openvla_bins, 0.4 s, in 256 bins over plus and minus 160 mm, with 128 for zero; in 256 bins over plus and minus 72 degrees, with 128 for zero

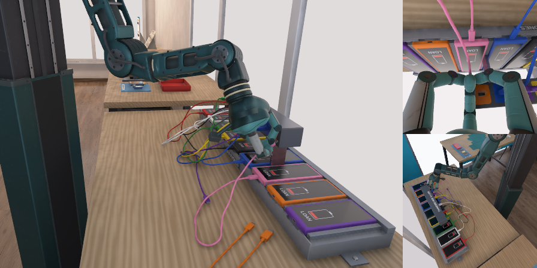R 167 34 736, 55 68 48, 19 -67 72, 12, tips 0 -13 135, 14 8 136, 12 -7 125. Base. Camera 412, 4 -93 -36

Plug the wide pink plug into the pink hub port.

121 129 127 128 129 126 0 128 128 128 128 128 128 128 128 128 128 128 128
